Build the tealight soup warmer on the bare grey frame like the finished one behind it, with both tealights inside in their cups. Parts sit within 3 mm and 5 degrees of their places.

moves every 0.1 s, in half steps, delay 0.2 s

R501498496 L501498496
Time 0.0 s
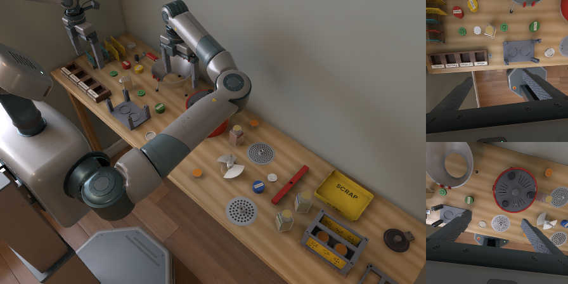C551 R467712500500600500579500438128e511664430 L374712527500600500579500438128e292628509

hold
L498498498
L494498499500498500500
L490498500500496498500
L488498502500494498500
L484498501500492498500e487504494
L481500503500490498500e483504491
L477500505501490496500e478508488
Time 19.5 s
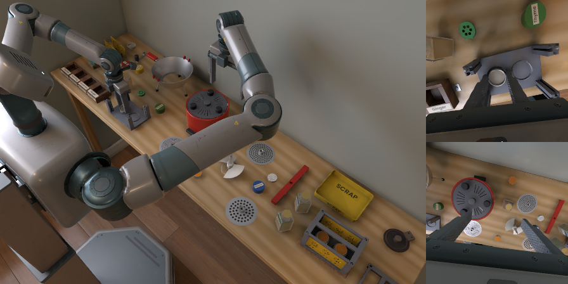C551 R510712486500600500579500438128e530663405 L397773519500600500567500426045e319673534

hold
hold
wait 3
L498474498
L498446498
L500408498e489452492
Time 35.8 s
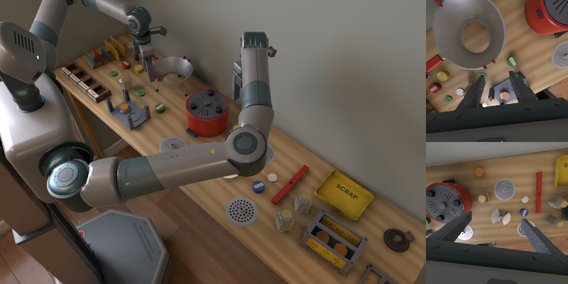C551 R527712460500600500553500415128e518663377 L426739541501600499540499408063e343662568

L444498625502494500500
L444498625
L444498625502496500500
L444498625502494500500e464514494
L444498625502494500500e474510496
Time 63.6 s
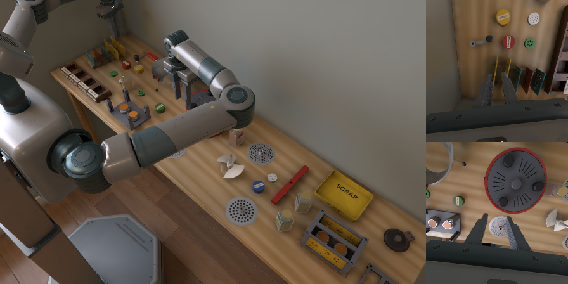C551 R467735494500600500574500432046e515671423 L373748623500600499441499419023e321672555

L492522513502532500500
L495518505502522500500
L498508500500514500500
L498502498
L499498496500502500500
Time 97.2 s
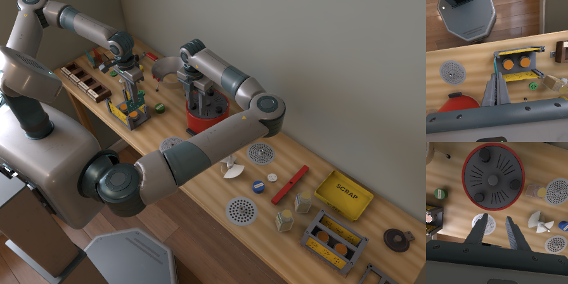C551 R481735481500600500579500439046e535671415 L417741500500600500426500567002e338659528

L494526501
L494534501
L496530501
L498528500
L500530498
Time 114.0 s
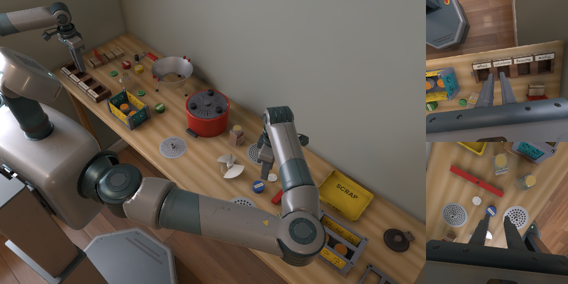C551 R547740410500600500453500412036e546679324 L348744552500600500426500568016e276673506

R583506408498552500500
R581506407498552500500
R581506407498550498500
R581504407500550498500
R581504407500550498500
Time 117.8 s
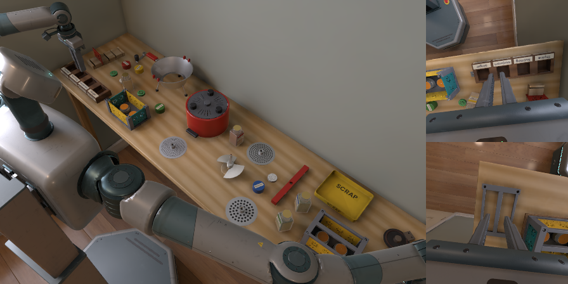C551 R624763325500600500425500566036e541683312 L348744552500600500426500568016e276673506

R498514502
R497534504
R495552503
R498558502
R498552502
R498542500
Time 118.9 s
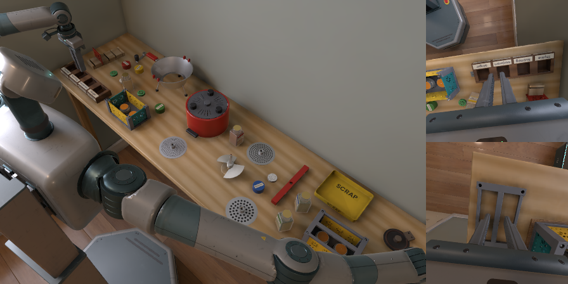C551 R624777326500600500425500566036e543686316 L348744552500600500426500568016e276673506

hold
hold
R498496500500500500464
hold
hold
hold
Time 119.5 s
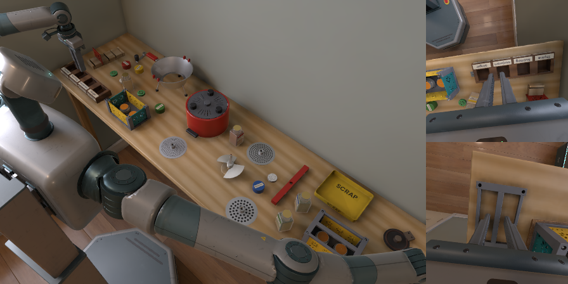C551 R624777326500600500425500566016e543686316 L348744552500600500426500568016e276673506

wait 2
R498474500
R498444500
R496398499
R491362503
R473348516500494500500
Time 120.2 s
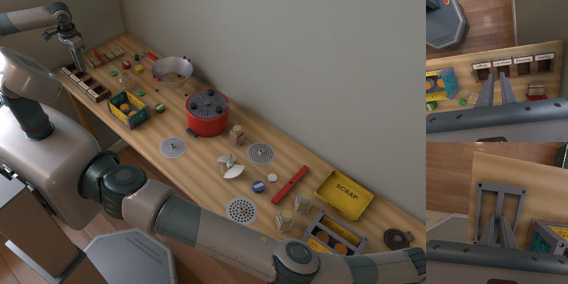C551 R624773326500600500425500566014e542684313 L349744552500600500426500568016e276673506

R450358537500488500500
R421396563500482500500
R398434583500478500500
R379466599502476500500e464506444 Le503500505
R370480607502474502500
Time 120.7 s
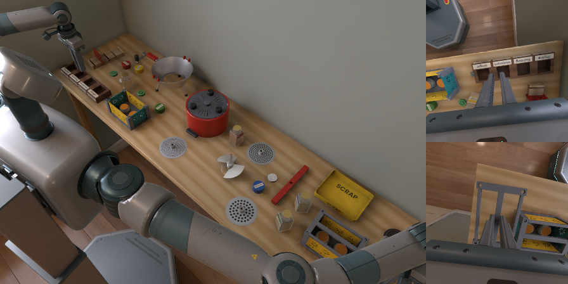C551 R616747333501600499421501561014e535680301 L348744552500600500426500568016e276673506

R363486612502474502500
R361488614502472502500
R358488615502472502500
R358490615502472502500
R359490614502472502500
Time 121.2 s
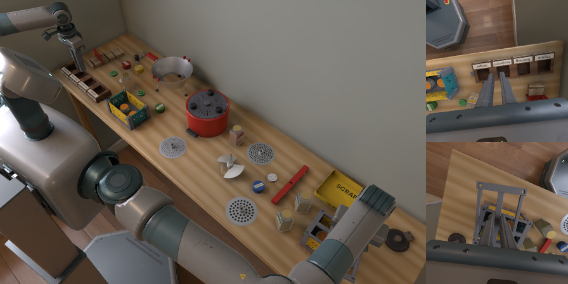C551 R590743355502600499411502546014e530681294 L349744552500600500426500568016e276673506

R359490614502472502500
R359490614501472504500
R359490614499472504500
R359490614499472504500
R361490614500472502500
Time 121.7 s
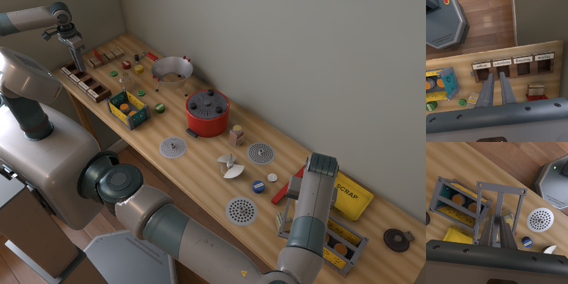C551 R563742378501600500404501528014e534680300 L348744552500600500426500568016e276673506

R359492614502472502500e553492601 Le502500500
R359492614502472502500e552490618
R359490614501472504500e553486638
R359490614499472504500e553484654
R361490612500472502500e545480667
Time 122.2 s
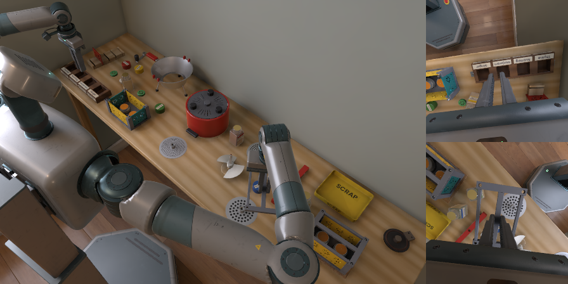C551 R535740402502600500400502509014e545678320 L348744552500600500426500568016e276673506

R359490612500472502500e534476683
R359492610500472502500e523480692
R359488612500472502500e509482702
R359490612500472502500e494482704
R359490612500472502500e476482707 Le502494502
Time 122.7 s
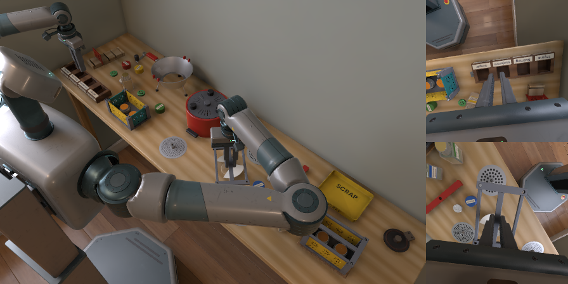C551 R508739425501600500401501489014e551674357 L348744552500600500426500568016e276673506

R359490610502472502500e461482700
R361490610502472502500e443486698
R361492610502472502500e428490691
R361494610500472502500e417490681
R361496610500472502500e407492670
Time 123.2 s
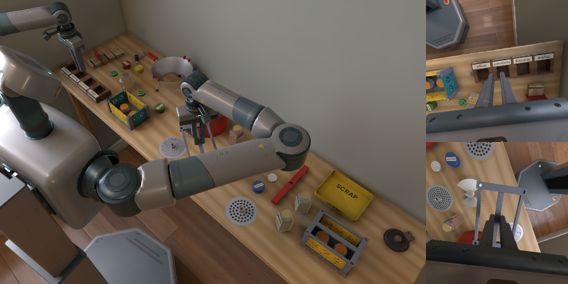C551 R480737449501600500405501470014e543671399 L348744552500600500426500568016e276672506

R363496610502472502500
R363498610502472502500
R364500608502472502500
R364506608502474500500
R364514608502474500500
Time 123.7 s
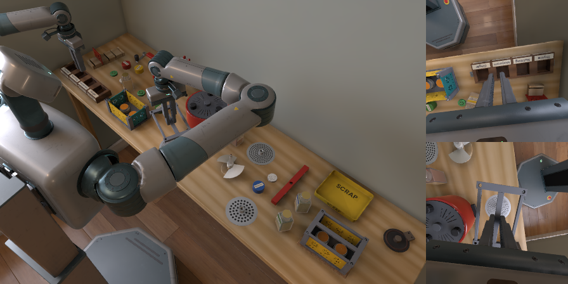C551 R452737472501600500413500451014e522670431 L348744552500600500426500568016e276672506

R366522609502472500500
R366528607502472502500
R373528602502474502500
R382528595502476502500
R405522576502480500500
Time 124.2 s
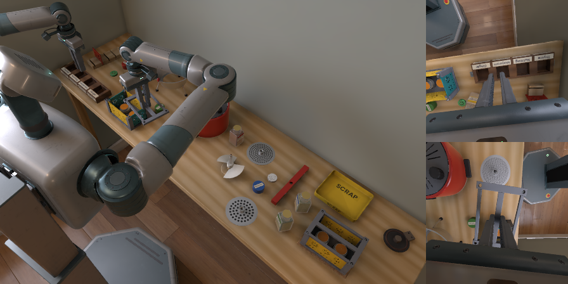C551 R425741495501600500424500435014e494673453 L348744552500600500426500568016e276672506

R429516556502486500500
R459508532502490500500
R480504513
R493500503
hold
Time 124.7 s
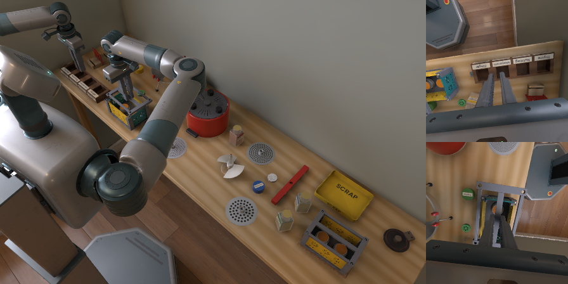C551 R408745509501600500432501427014e478676460 L348744552500600500426500568016e276672506

hold
hold
hold
R501494496
R503494494
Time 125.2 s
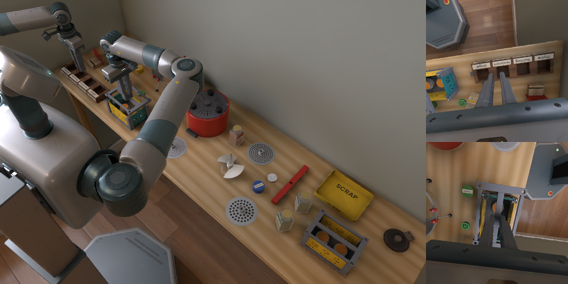C551 R408746509500600500432500426014e477676460 L348744552500600500426500568016e276672506

hold
R503496494
hold
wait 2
R484502510
R470512524500500502500
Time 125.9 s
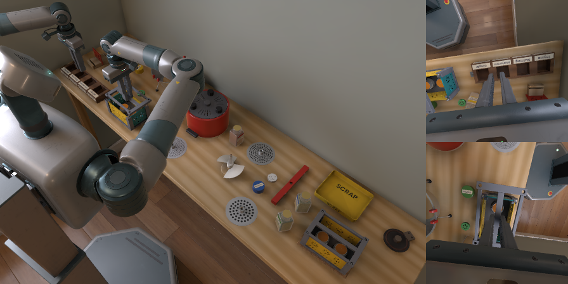C551 R408746509500600500432500426014e478676460 L348744552500600500426500568016e276672506

R468530525
R475544518
R489544508
R498534502
R502522498
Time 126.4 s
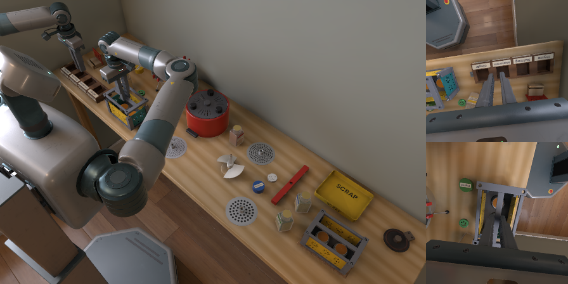C551 R403752513500600499432499426014e471681462 L348744552500600500426500568016e276672506

R501516496
hold
hold
hold
hold
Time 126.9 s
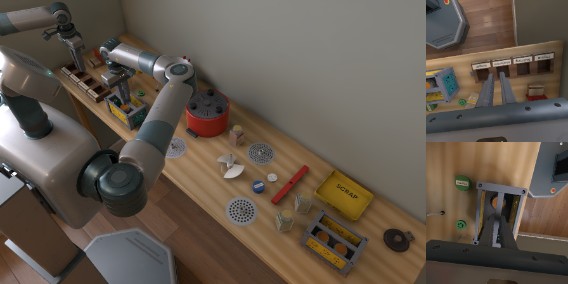C551 R403757513499600500432500426014e471683462 L348744552500600500426500568016e276672506

R501498496500502500516
hold
hold
hold
hold
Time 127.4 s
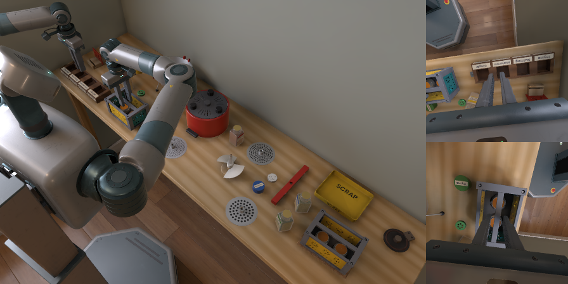C551 R403757513500600500432500427030e471683462 L348744552500600500426500568016e276672506

hold
R501478496
R501452494500500500540
R500416486500500500540
R497392469500500500540
R491392438500498500532
R488406407
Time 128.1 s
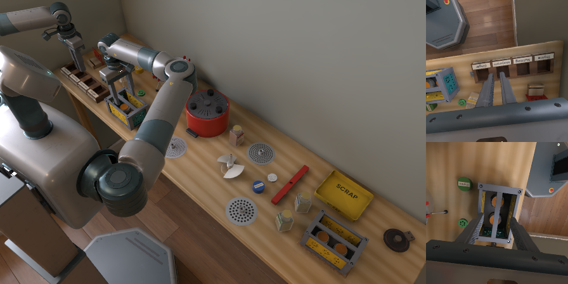C551 R403747512500600500432500427078e472677462 L348744552500600500426500568016e276672506

R486428393
R488446393
R489462413
R494474436
R496486463
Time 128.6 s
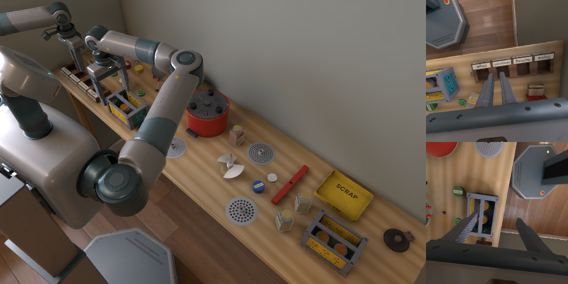C551 R400732493500600501432500426100e479667459 L348744552500600500426500568016e276672506

hold
hold
hold
R501498496
hold
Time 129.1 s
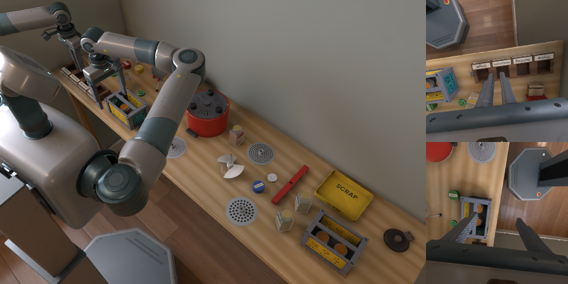C551 R400730489500600500432500426100e479666459 L348744552500600500426500568016e276672506

hold
hold
hold
hold
hold
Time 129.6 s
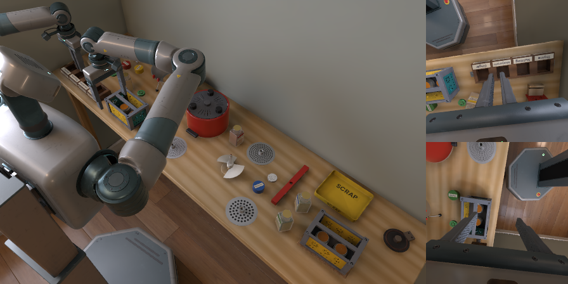C551 R400730489500600500432499426100e479666459 L348744552500600500426500568016e276672506

done
